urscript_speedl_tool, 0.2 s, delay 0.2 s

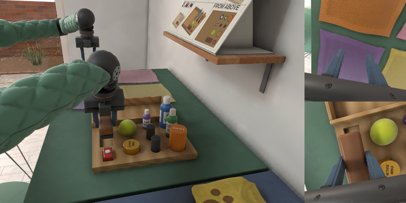R -134 360 571, -8 95 29, 97 1 24, 41. L -317 306 1085, 0 100 1, 97 0 25, 44. Base. Camera 460, 2 44 90, 100 -4 0

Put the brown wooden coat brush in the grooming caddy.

speedl(in_tool([0.001, 0.006, 0.068, 0.00, 0.00, 0.00]), a=5) # right
rq_move(173) # right
speedl(in_tool([0.000, 0.000, 0.000, 0.00, 0.00, 0.00]), a=5) # left
rq_move(152) # left
set_base([0.000, 0.000, 0.00])
